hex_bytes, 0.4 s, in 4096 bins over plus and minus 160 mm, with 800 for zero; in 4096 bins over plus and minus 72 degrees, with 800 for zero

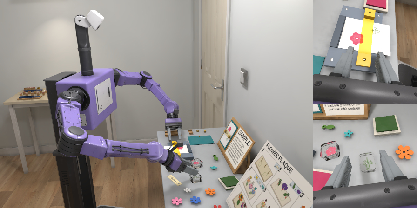R 123 678 1083, 77 58 27, 32 0 -95, 60. L 71 702 1440, 3 64 -77, -100 0 -4, 47. Base. Camera 750, -2 32 95, 100 5 0

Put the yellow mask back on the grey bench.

8008008008008008005CE7E0803846800800800814800800800
